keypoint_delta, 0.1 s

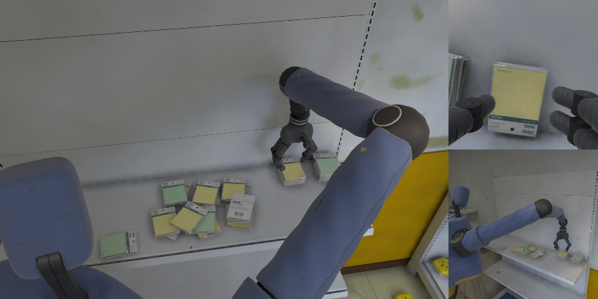R 237 987 1019, 0 100 0, -97 0 -25, 63, tips 0 -44 176, 15 42 178, -15 42 178. Base. Camera 1082, 0 67 74, 100 1 0

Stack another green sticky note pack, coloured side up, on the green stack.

R484494486497500519503500479t500500500i500500500m500500500 B500500500
